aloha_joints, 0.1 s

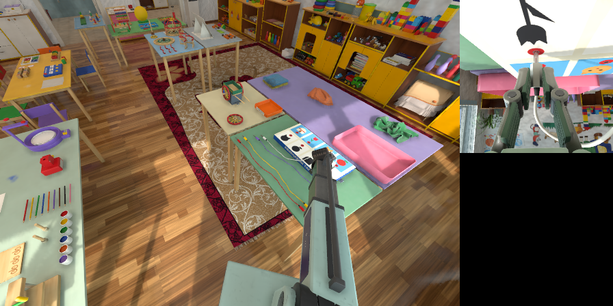R joints 10 74 126 107 -39 -46 62, 798 -242 86, 42 -54 -73, 79 61 0, 14. Torso joints 697. Base. Camera 30 188 944, 64 15 -75, 22 -98 0
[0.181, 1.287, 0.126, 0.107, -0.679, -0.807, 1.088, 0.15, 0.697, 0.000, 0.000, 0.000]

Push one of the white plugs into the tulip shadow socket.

[0.182, 1.268, 0.129, 0.110, -0.686, -0.797, 1.100, 0.00, 0.696, 0.000, 0.000, 0.000]
